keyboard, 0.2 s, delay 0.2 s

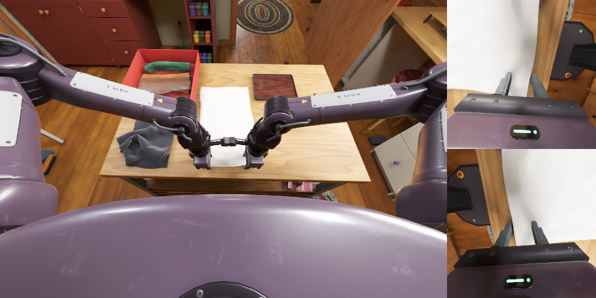R 91 587 254, -14 99 6, 0 -6 100, 42. L -58 588 253, 14 99 6, 0 6 -100, 42. Base. Head 0 63. Camera 603, 0 89 46, 100 0 0

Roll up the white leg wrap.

R> s1 x5 L> s1 x6
